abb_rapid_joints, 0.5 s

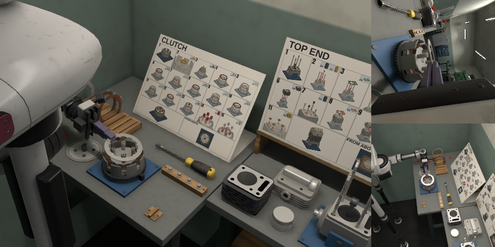R joints -96 57 96 108 -137 -90 -5, 557 44 905, -19 -97 -17, -3 -17 98, 1. Torso joints 647. Base. Camera -182 -522 1643, 74 33 -59, 45 -89 6
MoveAbsJ [-96.4,57.4,95.5,108.0,-137.3,-90.4,-5.3], vmax, fine, tool0;
g_MoveTo 1.2;
Set_torso [647.3];
Set_base [0.0,0.0,0.0];

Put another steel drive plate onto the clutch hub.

MoveAbsJ [-96.5,55.9,97.0,106.4,-135.6,-90.9,-3.7], vmax, fine, tool0;
g_MoveTo 8.2;
Set_base [-0.1,0.0,0.0];
